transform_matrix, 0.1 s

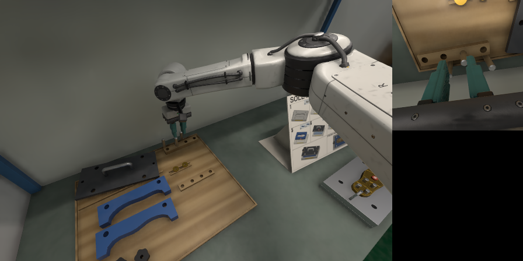R 930 -60 115, 0 0 -100, 9 100 0, 29. Base. Head -35 42. Camera 511 147 539, 61 -42 -67, -57 -82 0
matrix: -0.996 0.085 -0.003 0.930 0.085 0.996 0.003 -0.060 0.003 0.003 -1.000 0.115; gripper: 0.029
base: 0.000 0.000 0.000
head: -0.609 0.735

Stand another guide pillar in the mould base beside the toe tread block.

matrix: -0.996 0.085 0.003 0.944 0.085 0.996 0.001 -0.053 -0.003 0.002 -1.000 0.115
head: -0.607 0.735
